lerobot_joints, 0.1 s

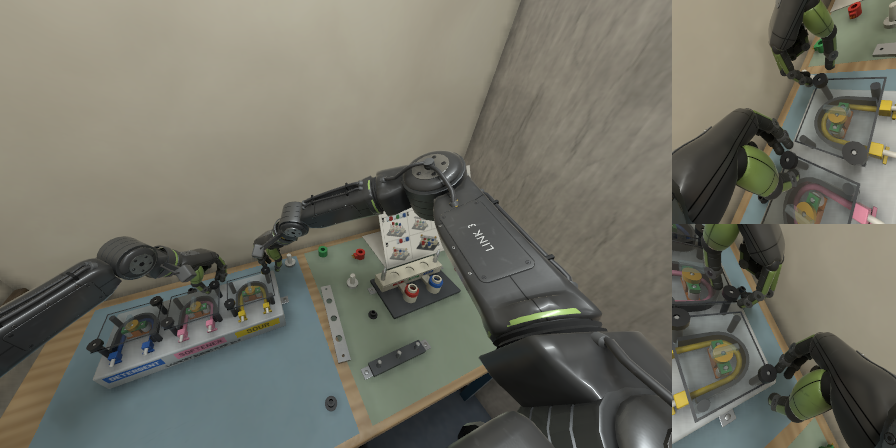R joints 102 18 -124 81 86 -29 34, 590 -25 958, 0 0 -100, 80 60 0, 26, tips 15 26 125, 24 67 125, 6 67 125, -10 40 66, -21 39 59. L joints 72 39 -77 87 73 -54 5, 579 130 960, 0 0 -100, -75 66 0, 26, tips 15 -26 124, 24 -67 125, 6 -67 125, -10 -40 66, -21 -39 60. Torso joints 472. Base. Camera 106 -32 1454, 73 -30 -61, -37 -93 0
{"right_j1.pos": 101.7, "right_j2.pos": 18.4, "right_j3.pos": -123.6, "right_j4.pos": 80.5, "right_j5.pos": 85.6, "right_j6.pos": -29.3, "right_j7.pos": 34.0, "right_grip.pos": 27, "right_thumb_x.pos": 15.3, "right_thumb_y.pos": 26.1, "right_thumb_z.pos": 124.7, "right_index_x.pos": 23.8, "right_index_y.pos": 67.5, "right_index_z.pos": 125.5, "right_middle_x.pos": 6.1, "right_middle_y.pos": 67.5, "right_middle_z.pos": 125.3, "right_ring_x.pos": -9.7, "right_ring_y.pos": 40.1, "right_ring_z.pos": 65.9, "right_little_x.pos": -21.1, "right_little_y.pos": 39.1, "right_little_z.pos": 59.4, "left_j1.pos": 72.5, "left_j2.pos": 39.4, "left_j3.pos": -76.7, "left_j4.pos": 86.7, "left_j5.pos": 73.2, "left_j6.pos": -54.2, "left_j7.pos": 5.5, "left_grip.pos": 27, "left_thumb_x.pos": 14.9, "left_thumb_y.pos": -26.0, "left_thumb_z.pos": 124.3, "left_index_x.pos": 23.9, "left_index_y.pos": -67.3, "left_index_z.pos": 125.2, "left_middle_x.pos": 6.2, "left_middle_y.pos": -67.3, "left_middle_z.pos": 125.0, "left_ring_x.pos": -9.6, "left_ring_y.pos": -40.3, "left_ring_z.pos": 66.1, "left_little_x.pos": -21.0, "left_little_y.pos": -38.8, "left_little_z.pos": 59.7, "t1.pos": 472.1, "forward.pos": 0.0, "left.pos": 0.0, "turn_left.pos": 0.0}

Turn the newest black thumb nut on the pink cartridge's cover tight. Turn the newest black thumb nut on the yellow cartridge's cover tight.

{"right_j1.pos": 102.2, "right_j2.pos": 16.5, "right_j3.pos": -123.8, "right_j4.pos": 82.0, "right_j5.pos": 82.2, "right_j6.pos": -29.9, "right_j7.pos": 39.7, "right_grip.pos": 27, "right_thumb_x.pos": 15.3, "right_thumb_y.pos": 26.1, "right_thumb_z.pos": 124.7, "right_index_x.pos": 23.9, "right_index_y.pos": 67.6, "right_index_z.pos": 124.9, "right_middle_x.pos": 5.8, "right_middle_y.pos": 66.9, "right_middle_z.pos": 125.3, "right_ring_x.pos": -9.8, "right_ring_y.pos": 40.0, "right_ring_z.pos": 65.6, "right_little_x.pos": -20.8, "right_little_y.pos": 39.1, "right_little_z.pos": 59.4, "left_j1.pos": 72.4, "left_j2.pos": 39.3, "left_j3.pos": -76.6, "left_j4.pos": 86.3, "left_j5.pos": 73.8, "left_j6.pos": -54.2, "left_j7.pos": 4.6, "left_grip.pos": 27, "left_thumb_x.pos": 14.6, "left_thumb_y.pos": -26.1, "left_thumb_z.pos": 124.2, "left_index_x.pos": 23.9, "left_index_y.pos": -67.4, "left_index_z.pos": 125.2, "left_middle_x.pos": 6.3, "left_middle_y.pos": -66.3, "left_middle_z.pos": 125.0, "left_ring_x.pos": -9.7, "left_ring_y.pos": -40.3, "left_ring_z.pos": 66.1, "left_little_x.pos": -20.7, "left_little_y.pos": -38.7, "left_little_z.pos": 59.8, "t1.pos": 472.1, "forward.pos": 0.0, "left.pos": 0.0, "turn_left.pos": 0.0}
